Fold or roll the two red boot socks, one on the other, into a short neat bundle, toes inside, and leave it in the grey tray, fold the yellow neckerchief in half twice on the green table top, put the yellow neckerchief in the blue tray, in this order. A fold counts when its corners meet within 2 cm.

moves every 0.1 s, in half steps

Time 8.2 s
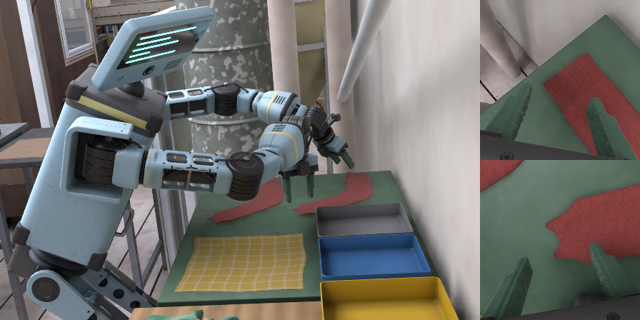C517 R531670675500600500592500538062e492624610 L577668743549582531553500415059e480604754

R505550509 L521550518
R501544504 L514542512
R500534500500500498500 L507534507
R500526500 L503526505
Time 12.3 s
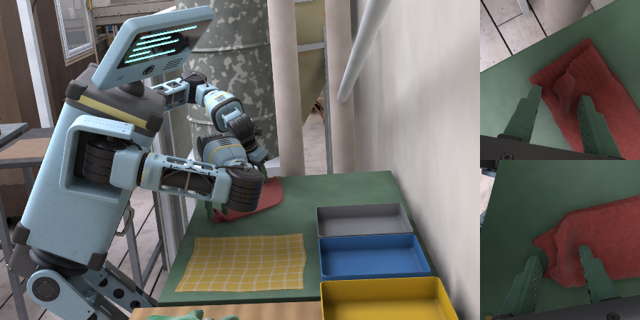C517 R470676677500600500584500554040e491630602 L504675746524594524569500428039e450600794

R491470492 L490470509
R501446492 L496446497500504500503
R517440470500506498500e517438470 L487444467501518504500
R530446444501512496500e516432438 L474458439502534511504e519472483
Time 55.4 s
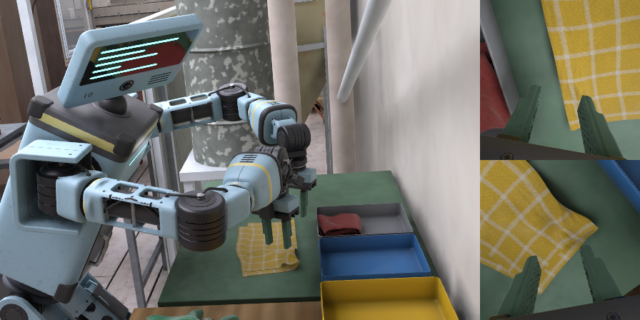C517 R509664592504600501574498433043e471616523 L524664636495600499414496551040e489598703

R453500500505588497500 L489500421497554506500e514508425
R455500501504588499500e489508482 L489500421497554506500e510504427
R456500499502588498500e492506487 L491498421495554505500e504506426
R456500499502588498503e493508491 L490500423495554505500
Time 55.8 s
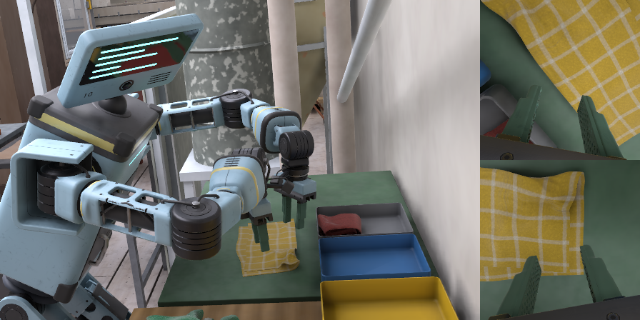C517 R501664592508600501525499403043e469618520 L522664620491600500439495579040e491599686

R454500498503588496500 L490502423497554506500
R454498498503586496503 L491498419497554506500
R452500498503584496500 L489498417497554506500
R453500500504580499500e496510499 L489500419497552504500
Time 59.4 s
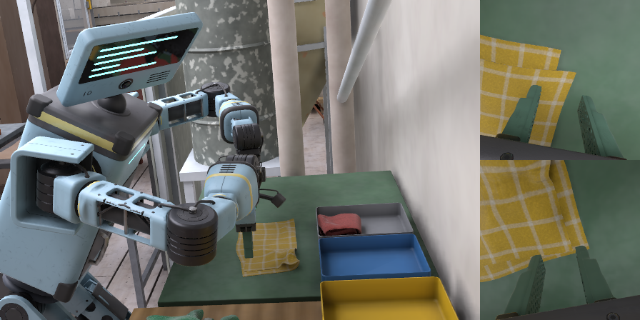C517 R492669592500600503498503400034e467619517 L495669661499600495512505599040e473601735

R498550500 L502550511500510500500
R498544498500498500500e498516500 L501544508500506500500e500514502
R498534500 L499534504
R500524500500500500483 L498524498500502500480
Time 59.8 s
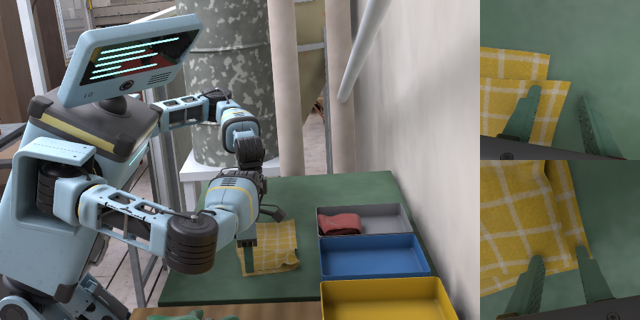C517 R492678592500600503499503400034e466623517 L496678662499600495516505599040e473605736

R501512508 L498512489
R499504516500500500466 L497504481498500500465
R501502520 L497502479
R501502518 L497502479
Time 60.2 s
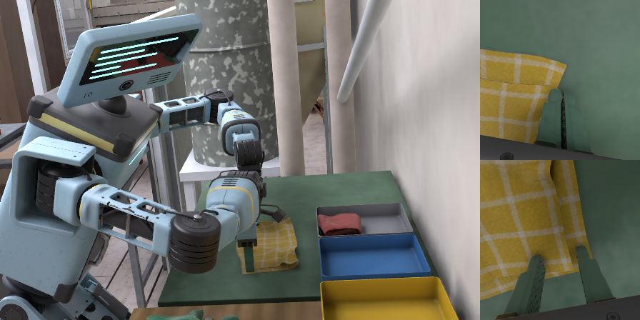C517 R492679595500600503499503400034e468624520 L495678658499600494516506598002e475606733

R500500512 L498502486
L499500494
R500500502
hold
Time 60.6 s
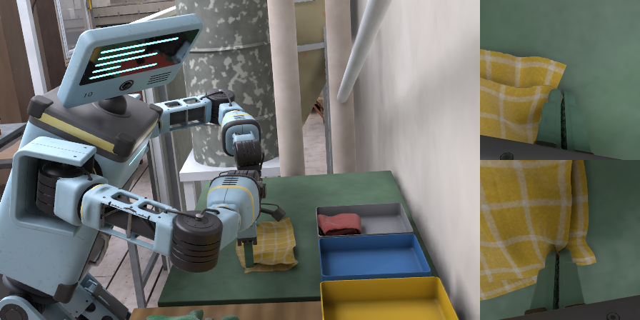C517 R492679596500600503499503400002e468625521 L495678657499600494516506598002e476606732

hold
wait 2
R502488498 L502486498
R505476497500498500500 L502474498500498500500
R507470497 L502466498
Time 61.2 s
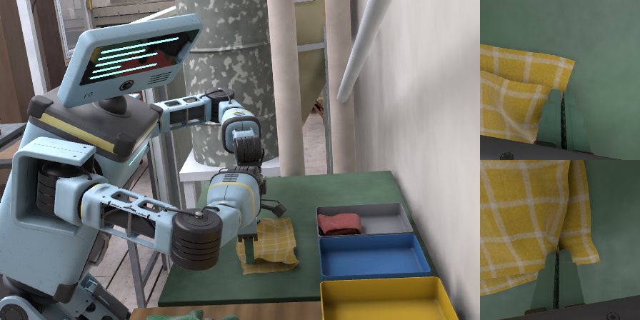C517 R493675596500600503500503400002e468623521 L495675656499600494515506599002e476604732

R507470497500498500500 L501466496502498500500
R504474490500496500500 L495468491502496500500
R502480486500496500500 L492472487500496500500e506480491
R499490484500496500500 L486484484500496500500
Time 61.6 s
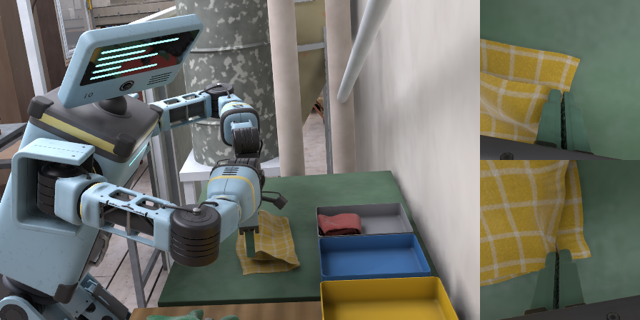C517 R493670594500600503502503400002e468621519 L494668654499600495513505599002e476601731

R497500483500494500500e492492485 L484494485500494500500
R498502488 L491498490
hold
L500502500
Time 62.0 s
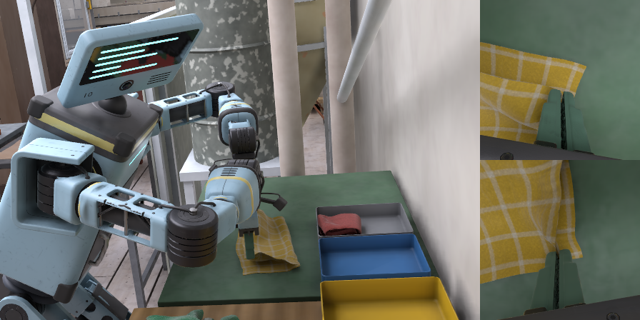C517 R493670592500600503505503400002e467620517 L492668653499600495511505599002e477600730

hold
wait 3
R500508502 L496514501
R497518504 L492526501
R497526504 L489532502
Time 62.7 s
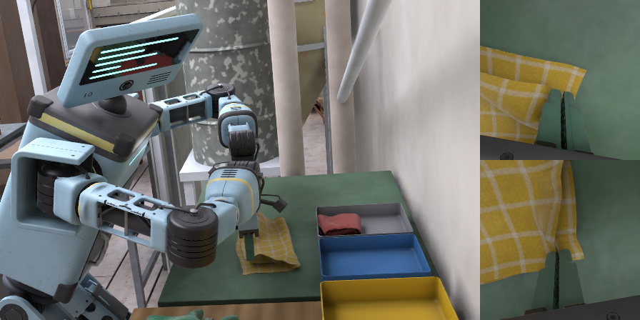C517 R493672592500600503505503400002e467621517 L491671653499600495511505599002e477601730

R498526502 L491532503
R498524502 L494532501
R500520502500500500514 L498526502500500500514
R501512494 L499514508
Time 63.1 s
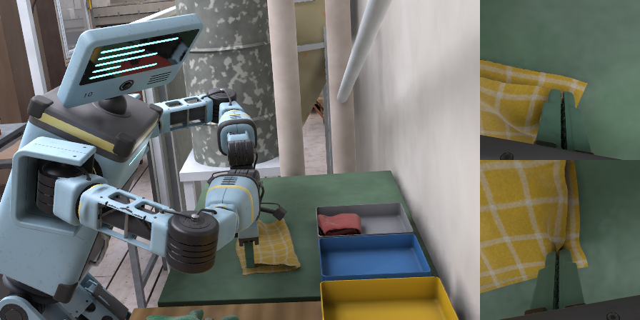C517 R493677592500600503505503400006e467624518 L490677653499600495511505599008e477605730

R502504486500500500526 L502504514500500500524
R501500482 L501498518
R499500480 L503498521
R501498472 L504500527
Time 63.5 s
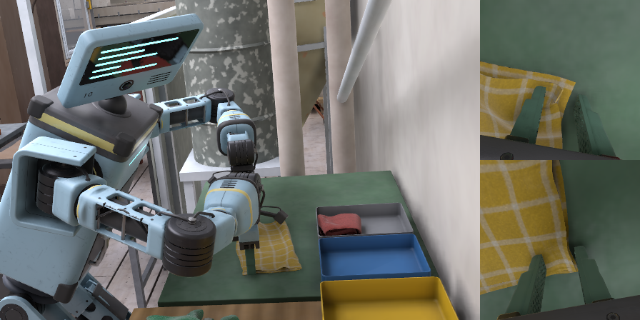C517 R493678589500600503505503400032e465624515 L490678657499600495511505599032e475605733

R502494466 L503496533
R502476474 L502476527
R502456488 L502454512
R500446498e506466499 L502444502e495468505
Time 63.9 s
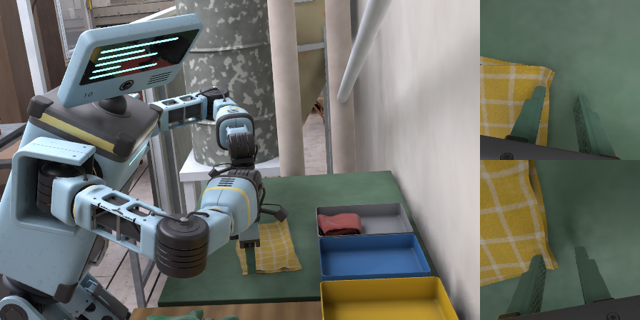C517 R493673584500600503505503400032e463621511 L491672662499600495511505599032e471603738

R499448504 L501448496
R499468504 L499468496
R500490502
hold
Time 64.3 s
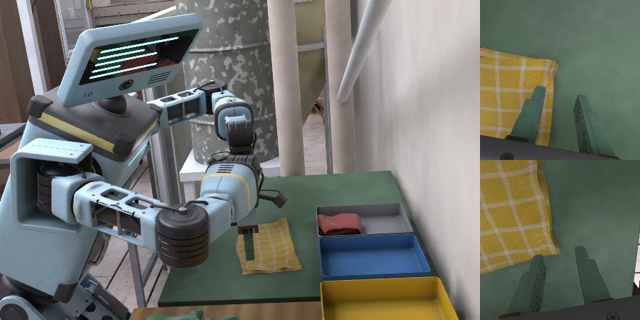C517 R493665584500600503505503400032e464617511 L491665662499600495511505599032e471599738

hold
L510500475
L523500447502498502503
L530500430503496505500
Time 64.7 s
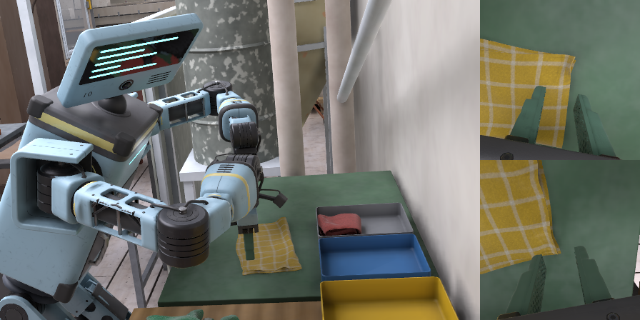C517 R493665584500600503505503400032e464616511 L494665654498600496510505599032e475599732

L531498420503494505504e550494419
L535498409503494505500e551496403
L538498403503496505506e546500394
L539498401503496505500e538504391
